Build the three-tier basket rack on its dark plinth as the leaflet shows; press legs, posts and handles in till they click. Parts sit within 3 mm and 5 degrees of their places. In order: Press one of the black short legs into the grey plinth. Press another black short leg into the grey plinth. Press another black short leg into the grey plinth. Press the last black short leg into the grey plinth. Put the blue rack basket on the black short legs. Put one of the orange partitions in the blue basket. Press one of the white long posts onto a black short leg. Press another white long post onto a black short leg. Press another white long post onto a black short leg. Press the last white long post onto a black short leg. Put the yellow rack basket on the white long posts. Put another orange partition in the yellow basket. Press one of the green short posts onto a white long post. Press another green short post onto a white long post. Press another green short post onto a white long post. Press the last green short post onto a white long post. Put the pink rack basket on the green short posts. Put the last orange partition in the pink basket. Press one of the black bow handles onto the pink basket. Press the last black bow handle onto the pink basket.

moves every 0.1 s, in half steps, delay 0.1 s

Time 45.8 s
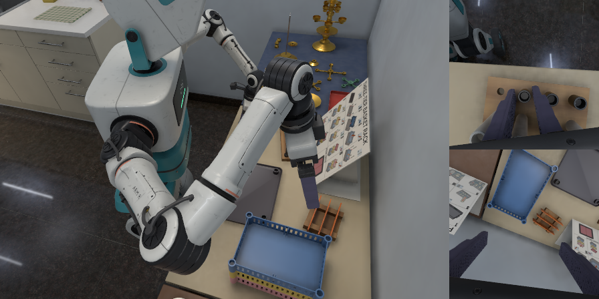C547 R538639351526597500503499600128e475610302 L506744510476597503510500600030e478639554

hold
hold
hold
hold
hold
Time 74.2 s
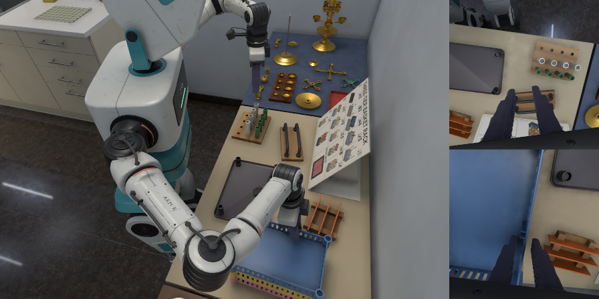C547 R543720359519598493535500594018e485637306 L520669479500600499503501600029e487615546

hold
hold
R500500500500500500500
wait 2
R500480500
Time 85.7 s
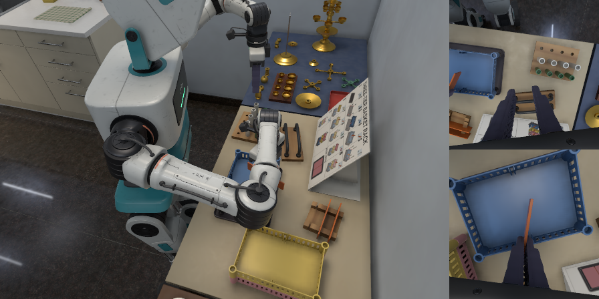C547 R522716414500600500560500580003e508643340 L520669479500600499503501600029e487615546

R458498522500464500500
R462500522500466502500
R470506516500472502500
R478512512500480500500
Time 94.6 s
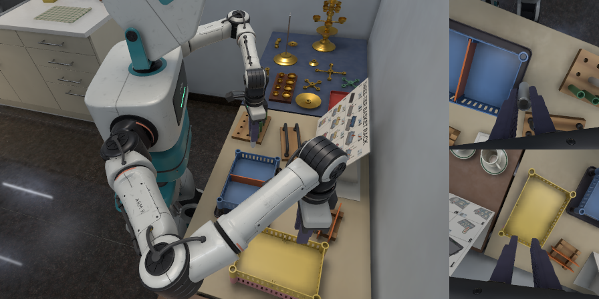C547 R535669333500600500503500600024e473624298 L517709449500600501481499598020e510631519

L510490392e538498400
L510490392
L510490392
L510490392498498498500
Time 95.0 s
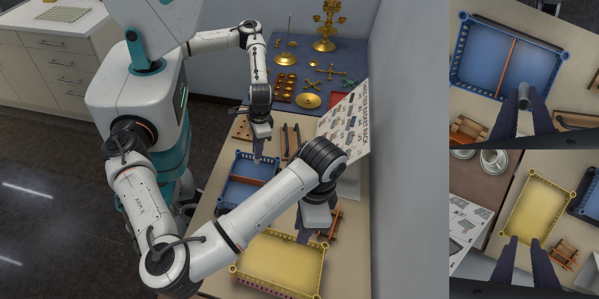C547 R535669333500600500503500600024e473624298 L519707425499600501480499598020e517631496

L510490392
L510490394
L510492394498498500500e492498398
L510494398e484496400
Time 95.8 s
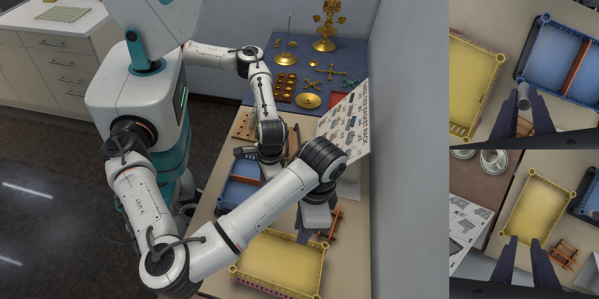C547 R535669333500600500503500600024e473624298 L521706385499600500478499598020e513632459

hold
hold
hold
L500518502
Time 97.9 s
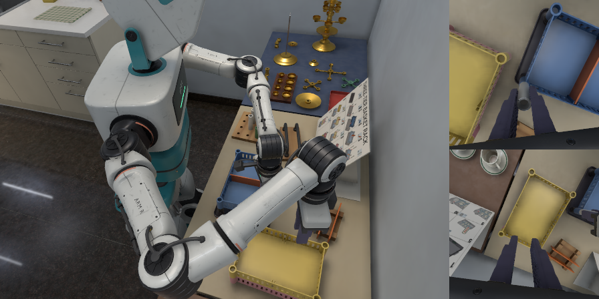C547 R535669333500600500503500600024e472624298 L522716385500600500478500598020e512639459

hold
R500498500 L500498500
hold
hold
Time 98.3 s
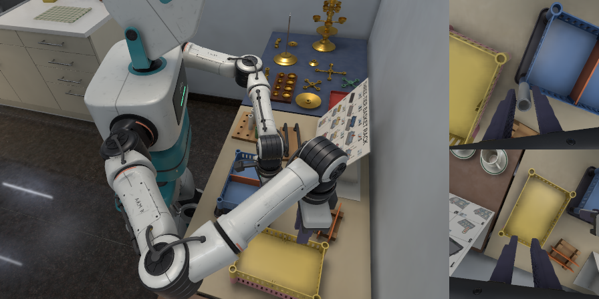C547 R535669333500600501503499600024e472623298 L522716385500600500478500598030e512638458

hold
hold
R500506502 L500504500
R500514502e500514500 L500512500
R498520500e500522500 L500518500
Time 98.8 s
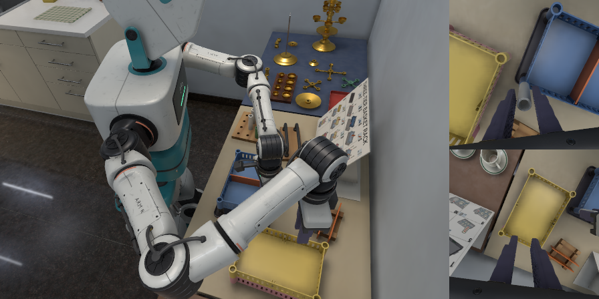C547 R535670333500600501503499600024e472623298 L522717385500600500478500598030e512638458

R498516498 L500514500
R500504500
hold
hold
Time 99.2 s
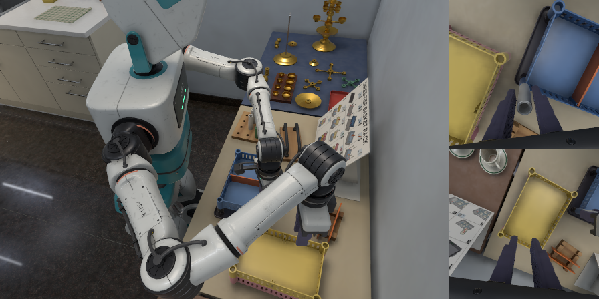C547 R535672333500600501503500600024e472626298 L522719385500600500478500598030e512641458

hold
R500500500 L500480500
L500460500
L500452500
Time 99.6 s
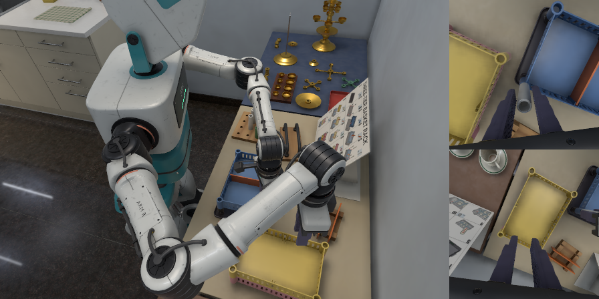C547 R535672333500600501503499600024e472626298 L522716385500600500478500598030e512640459

L500452500
L500452500
L500452504
L498448522500498502500
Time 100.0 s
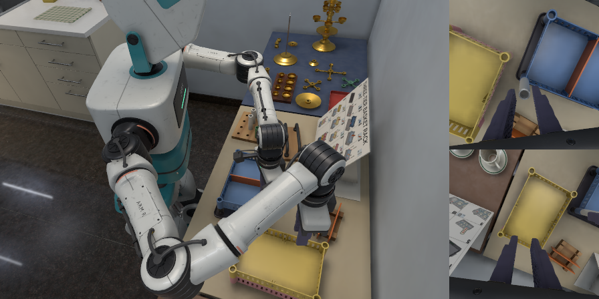C547 R535672333500600501503499600024e473626298 L522705385500600500478500598030e513635459

L496446544500496504500e512466546
Re500500500 L496466570498496506500
L494490590498496506500e518496594
Re498496498 L494508600500496506500
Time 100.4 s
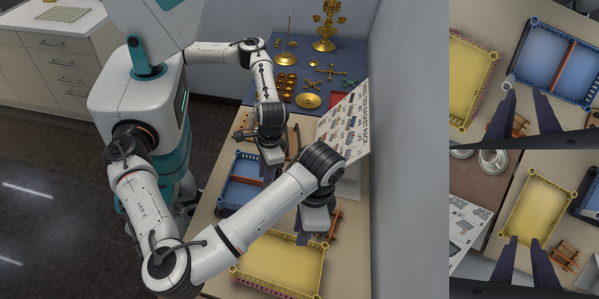C547 R535672333500600501503499600024e473627298 L521696399497600498475501597030e517629475

L492518602500496508500e506520602
L494518600500494508500e498518604
L494522602500494506500
L496518600500496506500
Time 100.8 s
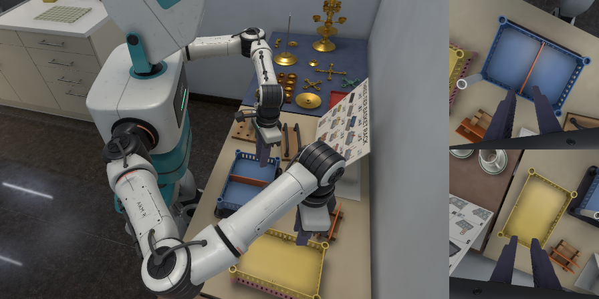C547 R535672333500600501503499600024e473627298 L520700421493600497471501596030e517632498

L494518600500496506500
L494518600500496506500
L494518602500496506500
L494520600500496508500
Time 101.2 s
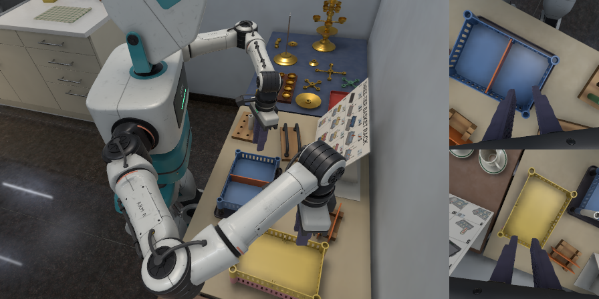C547 R535672333500600501503499600024e473627298 L519704444489599496468501595030e510636520

L494520600500496506500e450506582
L494518600500496506500e444500580
L494518600498494506500
L494518600498494506500
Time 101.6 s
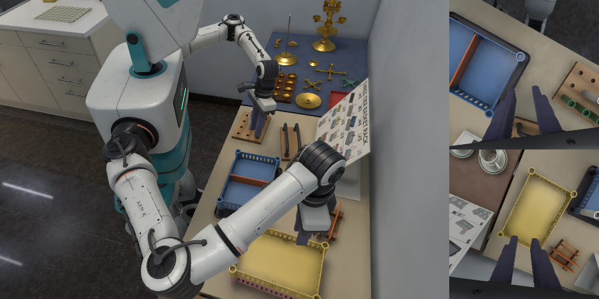C547 R535672333500600501503499600024e473626298 L518708463485599494466501594030e501636534

L494518600500496506500
L494518600500496506500
L494518600500496506500
L494520598500496504500
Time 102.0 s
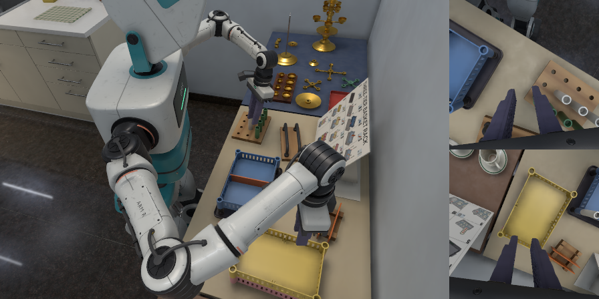C547 R535672333500600501503499600024e473626298 L518712485481598492462500593030e486638549

L494522592498496504500
L496524574498496504500
L498524552500498504500
L500514526502498502500
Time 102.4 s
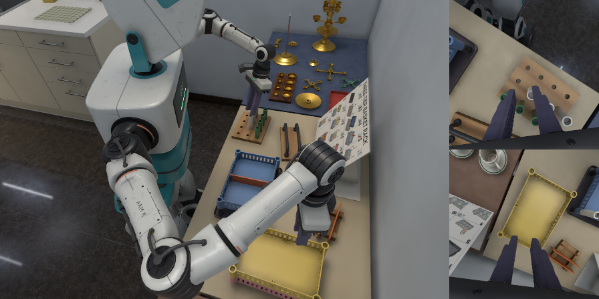C547 R535672333500600501503499600024e473626298 L517718504478597489459501591030e473639557

L500504508
hold
hold
L498524500
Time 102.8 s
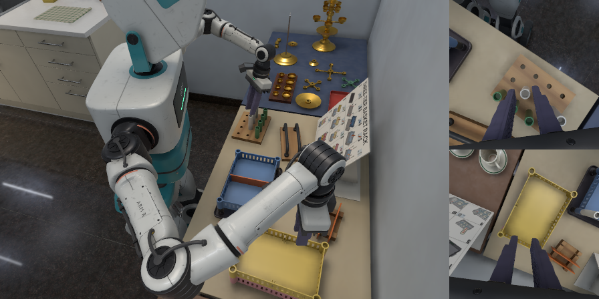C547 R535672333500600501503499600024e473626298 L517718505478597490459500591030e473639557

L498550500e508506496
L500560500
L502556500
L500546498
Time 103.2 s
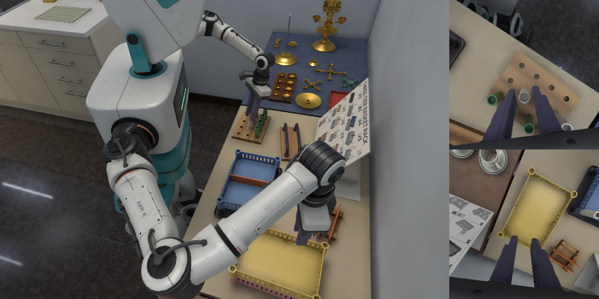C547 R535672333500600500503500600024e473626298 L516728505478597490459500591030e474640556

L500532500
L500516500
hold
L500500500
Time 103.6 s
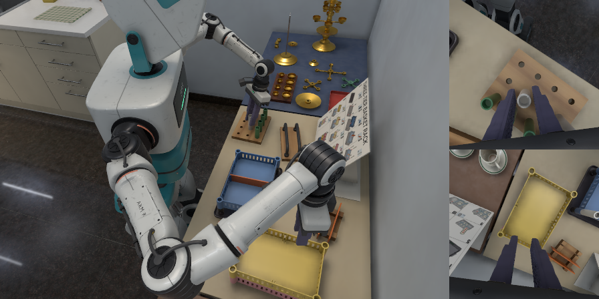C547 R535672333500600501503500600024e473626298 L516734505478597490459500591030e476643555

L500500500500500500470
hold
hold
hold
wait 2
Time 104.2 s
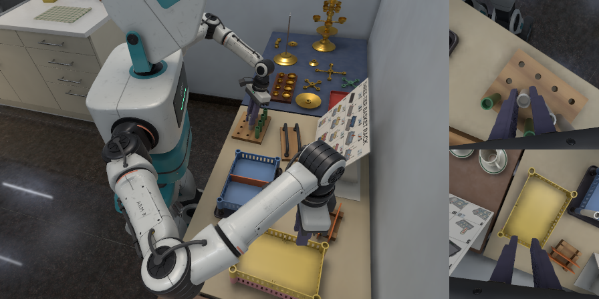C547 R535672333500600501503500600024e473626298 L516734505478597490459500591020e476643555

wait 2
L500480500
L500458500
L500442496
L496436490500498500500
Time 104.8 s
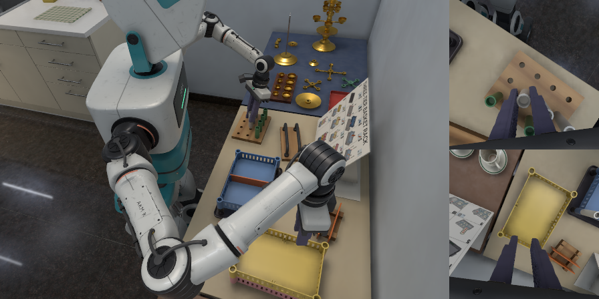C547 R535672333500600501503500600024e473626298 L516728505478597490459500591020e475641556

L490430468500496500500
L484432444500494502500
L478450424500494502500
L474470410500492502500e540494480
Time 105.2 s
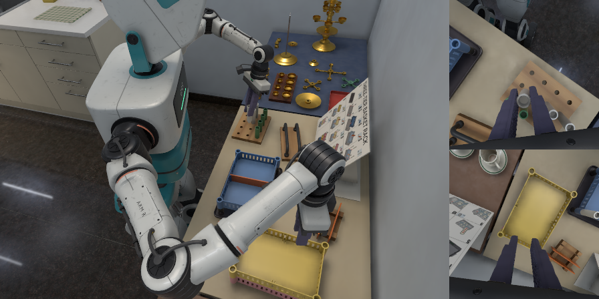C547 R535672333500600500503500600024e473626298 L513713494479597490455500589020e476638555

L472484404500492500500e548492474
L472488400498492500500
L472490400498492502500
L470492402498492502500
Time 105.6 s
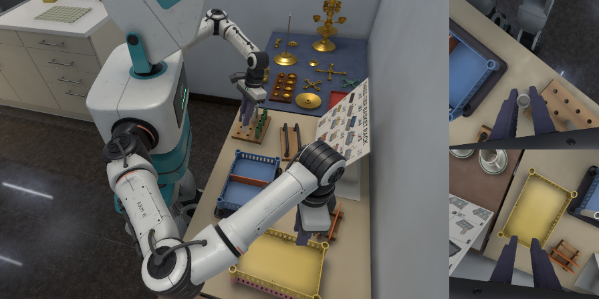C547 R535672333500600500503500600024e473627298 L507710475479597489450499587020e485637550

L470492402498492500500
L472492402498492500500
L472492400498492500500
L472492402498492500500e558500426
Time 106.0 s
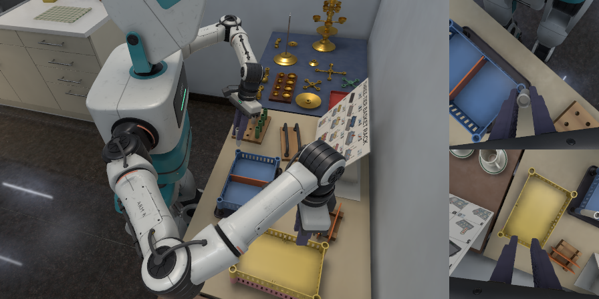C547 R535672333500600500503500600024e473627298 L500708451480597487445499583020e502639534

L472492402500492500500e556496420
L474492402500492500500
L472492402498492500500
L472490402498492500500
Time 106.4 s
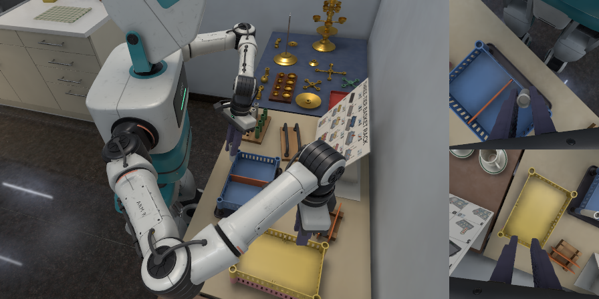C547 R535672333500600500503500600024e473626298 L494707432480597487441499581020e511639519

L472490402498492500500
L472492402498492500500
L472494402498492500500
L474496406498492498500e508494408
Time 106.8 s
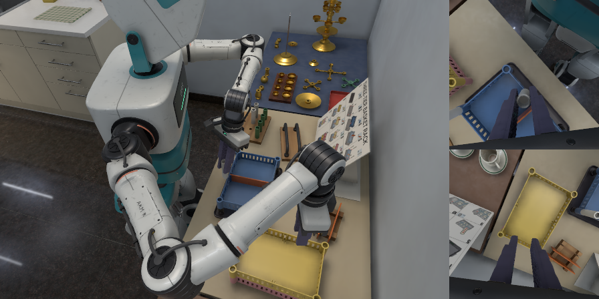C547 R535672333500600500503500600024e473626298 L486705408481597485435499576020e517639491

L478502424498492498500e502494426
L486508448
L494508474498498500500
L498504492
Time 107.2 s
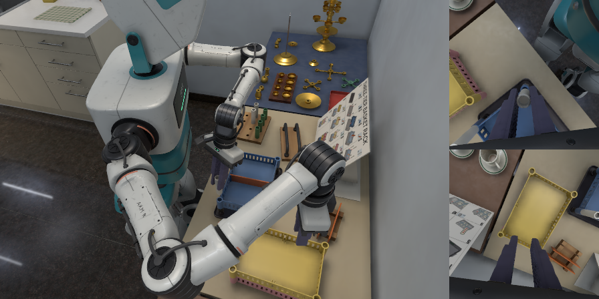C547 R535672333500600500503500600024e473627298 L483706396482597484433500574020e517639479

hold
hold
L500516502
L500532502
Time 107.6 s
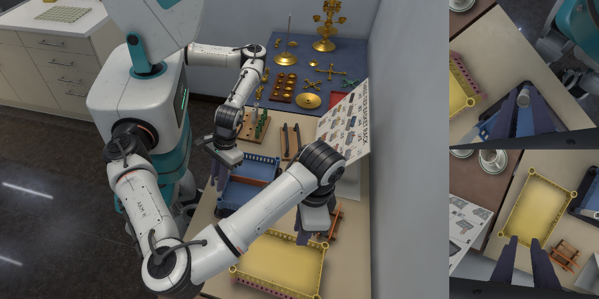C547 R535672333500600501503499600024e473627298 L483706395482597483432500574020e517639478

L500534502
L500528502
L500524500
L500522500
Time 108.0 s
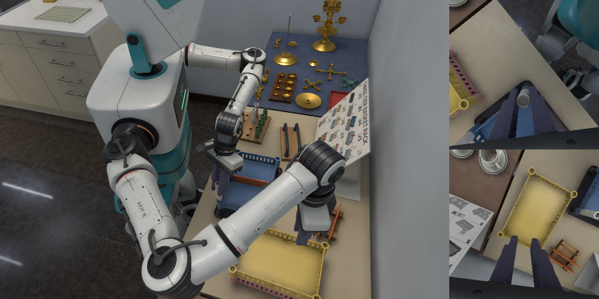C547 R535672333500600501503499600024e473627298 L483713396482597484432500574020e517643479

L500524502
L500522502
L500524502
L500524502
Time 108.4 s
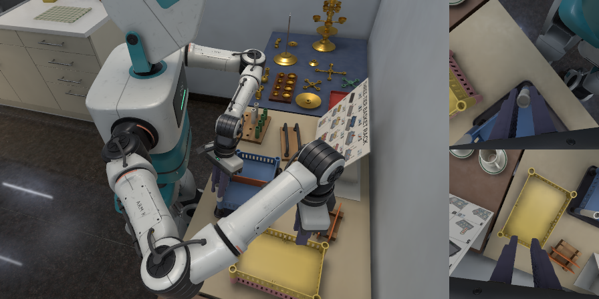C547 R535672334500600500503500600024e473627298 L482715396482597483432501574020e517645479

hold
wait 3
L500512502
L500504500502500500510
L500502500
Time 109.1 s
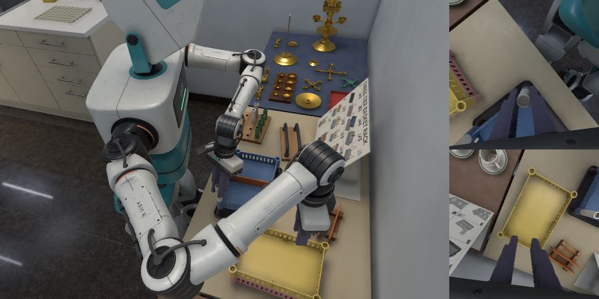C547 R535672333500600500503500600024e473627298 L482715396482597484433500574020e517645478

hold
hold
hold
hold
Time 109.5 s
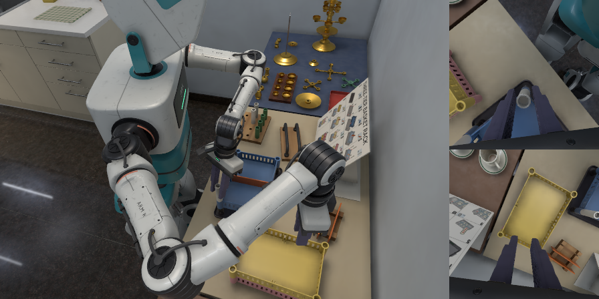C547 R535672333500600501503499600024e473627298 L482716396482597484432500574030e517645478

L500496500
L500478500
L500460500
L502452500
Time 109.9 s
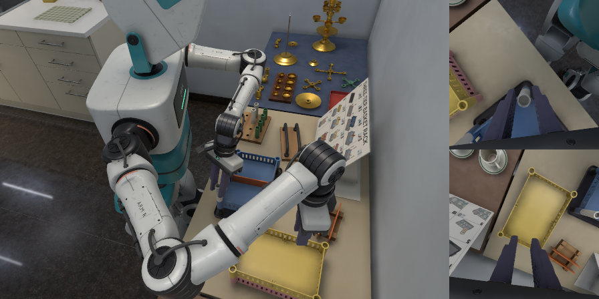C547 R535672333500600501503500600024e473627298 L482712396482597484433500574030e517644478

L500450502
L504444514502500498500e504464512
L510442530504500496500e504458522
L520458560506502496500e504464546
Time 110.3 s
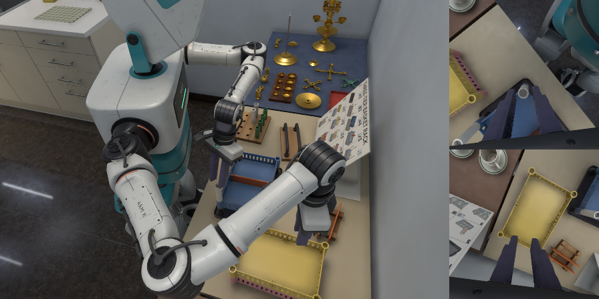C547 R535672333500600501503499600024e473627298 L483700398484597485432500574030e517637479

L526480590508502494500
L532498604508502492500
L532510606508502492500
L532518604508502492500
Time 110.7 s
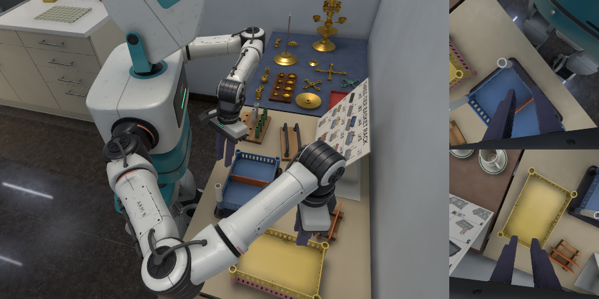C547 R535672333500600501503499600024e473627298 L490697417489599489433500575030e517632494

L532518604508502492500
L532518604508500492500
L532518606510500494500
L532516606510502494500
